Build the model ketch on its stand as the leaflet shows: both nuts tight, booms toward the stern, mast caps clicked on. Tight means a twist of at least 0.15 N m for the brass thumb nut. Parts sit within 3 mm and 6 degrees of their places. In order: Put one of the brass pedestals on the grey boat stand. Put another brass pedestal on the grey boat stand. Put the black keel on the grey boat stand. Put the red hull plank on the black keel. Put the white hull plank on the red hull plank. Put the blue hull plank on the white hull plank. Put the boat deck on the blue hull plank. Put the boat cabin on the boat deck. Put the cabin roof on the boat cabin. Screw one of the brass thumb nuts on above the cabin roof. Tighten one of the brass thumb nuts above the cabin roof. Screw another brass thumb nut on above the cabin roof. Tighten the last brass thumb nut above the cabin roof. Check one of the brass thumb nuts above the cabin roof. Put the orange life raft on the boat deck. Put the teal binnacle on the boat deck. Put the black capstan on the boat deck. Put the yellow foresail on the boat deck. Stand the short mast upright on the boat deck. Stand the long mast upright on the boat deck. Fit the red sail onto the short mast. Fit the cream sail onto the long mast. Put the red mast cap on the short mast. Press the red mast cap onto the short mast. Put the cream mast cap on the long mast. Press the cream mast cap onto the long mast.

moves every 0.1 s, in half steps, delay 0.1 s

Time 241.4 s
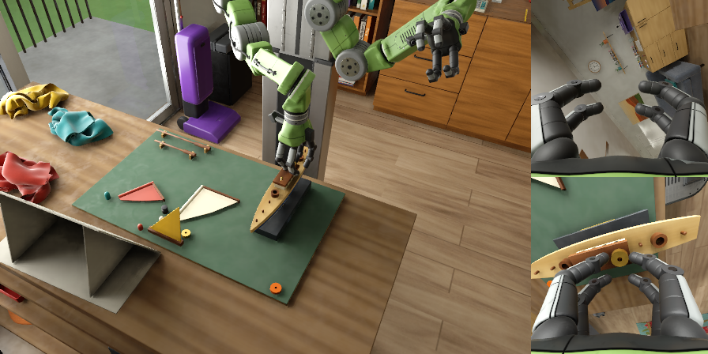C543 R521693468505600495569500572029t519478647i518522647m482522647r482479647e488639542 L589609458455509411548586485046t518531631i518469631m482469631r482531631e566654542

hold
hold
hold
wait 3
R500498502502500500500t500504500i500495500m500495500r500505500
hold
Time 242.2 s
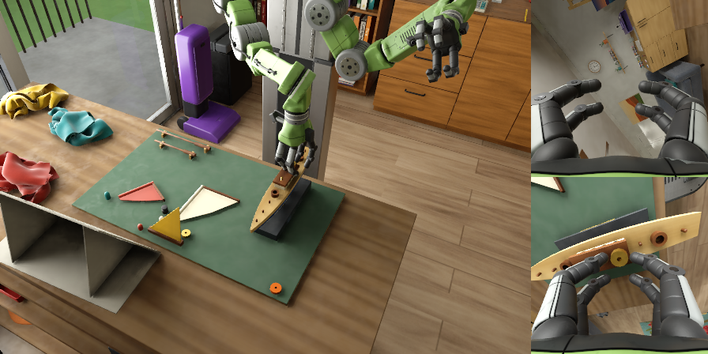C543 R521693468505600495569500572027t519478646i518522646m482522647r482479647e488639542 L589609458455509411548586485046t518531631i518469631m482469631r482531631e566654542

Rt500504500m500495500r500505500
Rt499500500i500499499m500498499r500502499
Rt500508497i500487495m500487495r500513495
R499500504500502500500t500516493i500476489m500477489r500523489
R499498502500516500500t500520492i500471487m500474487r500526487
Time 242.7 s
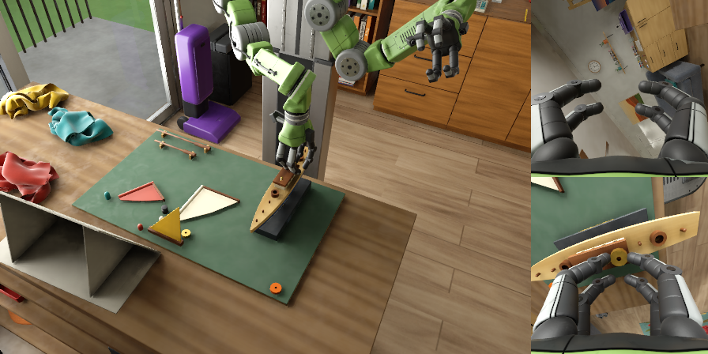C543 R521693468505600496570499572019t518482646i518517645m482507642r482494642e488639542 L589609458455509411548586485046t518531631i518469631m482469631r482531631e566654542

R496498499500532500500t500518492i500474488m500485492r500516492
R494498499500540500500t500518493i500476490m500486494r500514494
R494498499498540500500t500516494i500478491m500489495r500511495
R496498501498526500500t501514495i500480492m500490496r500510496
Rt501512496i500481493m500492497r500508497
